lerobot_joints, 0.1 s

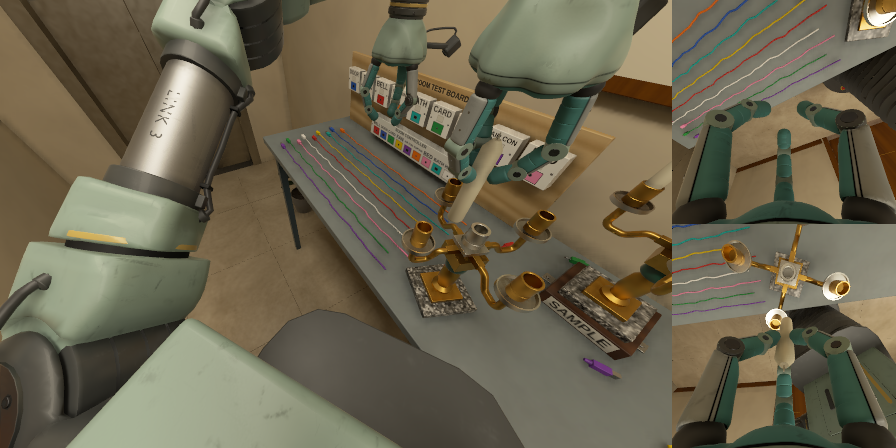R joints 127 13 -78 98 -107 134 24, 366 -16 357, 11 -4 -99, -95 -30 -9, 14, tips 0 -13 146, 14 8 146, -14 8 146. L joints 125 13 -115 51 -100 127 -135, 584 152 311, -2 3 -100, -56 -83 -1, 36, tips 0 26 147, 22 -13 146, -22 -13 147. Torso joints 324. Base. Camera 98 36 498, 61 30 -73, 44 -90 0
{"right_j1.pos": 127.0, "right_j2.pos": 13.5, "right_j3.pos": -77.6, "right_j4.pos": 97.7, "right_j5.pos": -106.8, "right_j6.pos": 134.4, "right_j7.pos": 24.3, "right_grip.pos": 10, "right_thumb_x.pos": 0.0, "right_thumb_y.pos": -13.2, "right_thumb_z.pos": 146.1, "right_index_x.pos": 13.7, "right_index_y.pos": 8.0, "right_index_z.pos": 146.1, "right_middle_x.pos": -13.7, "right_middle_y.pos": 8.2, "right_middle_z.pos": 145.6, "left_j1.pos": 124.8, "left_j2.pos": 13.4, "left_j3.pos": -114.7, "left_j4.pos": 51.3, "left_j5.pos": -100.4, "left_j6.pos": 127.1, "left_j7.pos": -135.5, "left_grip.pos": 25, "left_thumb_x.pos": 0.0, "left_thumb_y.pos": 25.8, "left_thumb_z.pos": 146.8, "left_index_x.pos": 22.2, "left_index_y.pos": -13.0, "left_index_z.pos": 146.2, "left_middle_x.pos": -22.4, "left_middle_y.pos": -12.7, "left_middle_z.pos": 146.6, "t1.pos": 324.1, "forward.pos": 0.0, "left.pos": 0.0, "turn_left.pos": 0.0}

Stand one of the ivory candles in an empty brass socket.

{"right_j1.pos": 124.3, "right_j2.pos": 7.0, "right_j3.pos": -75.2, "right_j4.pos": 96.9, "right_j5.pos": -106.8, "right_j6.pos": 132.1, "right_j7.pos": 31.7, "right_grip.pos": 0, "right_thumb_x.pos": 0.0, "right_thumb_y.pos": 0.7, "right_thumb_z.pos": 138.8, "right_index_x.pos": -4.0, "right_index_y.pos": -1.5, "right_index_z.pos": 135.2, "right_middle_x.pos": 4.0, "right_middle_y.pos": -1.0, "right_middle_z.pos": 134.8, "left_j1.pos": 124.8, "left_j2.pos": 13.3, "left_j3.pos": -114.8, "left_j4.pos": 51.2, "left_j5.pos": -100.4, "left_j6.pos": 127.1, "left_j7.pos": -135.5, "left_grip.pos": 25, "left_thumb_x.pos": 0.0, "left_thumb_y.pos": 25.3, "left_thumb_z.pos": 147.0, "left_index_x.pos": 21.7, "left_index_y.pos": -12.5, "left_index_z.pos": 146.4, "left_middle_x.pos": -21.7, "left_middle_y.pos": -12.5, "left_middle_z.pos": 146.6, "t1.pos": 324.1, "forward.pos": 0.1, "left.pos": 0.1, "turn_left.pos": 0.0}
